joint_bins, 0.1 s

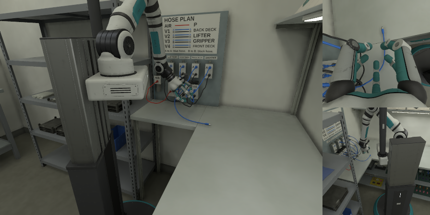R joints -64 40 124 91 -38 150, 397 342 175, 64 -9 -76, -76 0 -65, 44, tips 0 -29 147, 29 -9 146, 18 25 146, -18 24 146, -28 -9 146. Torso joints 895. Base. Camera 224 -713 530, 1 93 -37, 100 -2 -2

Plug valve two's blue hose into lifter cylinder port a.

133 134 121 136 129 130 64 128 126 130 131 126 130 130 131 130 126 131 130 125 126 130 128 128 128 128
